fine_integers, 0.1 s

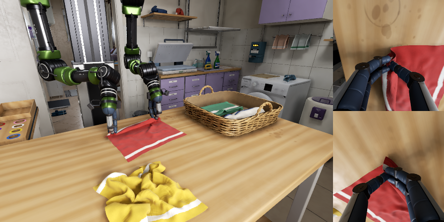R 431 -32 915, -1 0 -100, -94 34 1, 0, tips 0 -5 144, 12 2 145, -12 4 148. L 387 198 916, -1 0 -100, 100 4 -1, 0, tips 0 6 145, 12 -4 146, -12 -3 146. Base. Camera 1123 -159 1263, -81 46 -36, 50 87 0
43061,-3249,91493,17968,-25637,-93,0,0,-531,14406,1151,169,14509,-1152,383,14768,38658,19793,91581,-21673,-22649,74,0,0,646,14467,1152,-409,14599,-1151,-302,14637,0,0,0

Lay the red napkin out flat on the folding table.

43716,-3169,90730,17982,-25651,-73,0,0,2070,12715,1152,-1790,13322,-1151,-2222,13256,39329,19881,90828,-21707,-22646,-11,0,0,-2129,12680,1152,1793,13365,-1151,1994,13300,-2,-2,-3
